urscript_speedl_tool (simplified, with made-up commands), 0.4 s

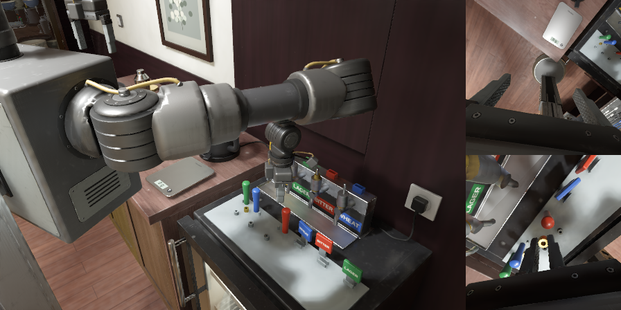R 113 625 767, -1 100 1, 0 1 -100, 15. L -385 208 931, 0 100 0, 87 0 -50, 110. Base. Camera 766, -2 53 85, 100 4 0

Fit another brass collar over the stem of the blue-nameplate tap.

right: speedl(in_tool([0.151, 0.029, -0.184, 0.00, 0.00, 0.00]), a=5)
right: rq_move(228)
left: speedl(in_tool([0.000, 0.000, 0.000, 0.00, 0.00, 0.00]), a=5)
left: rq_move(0)
set_base([0.000, 0.000, 0.000])
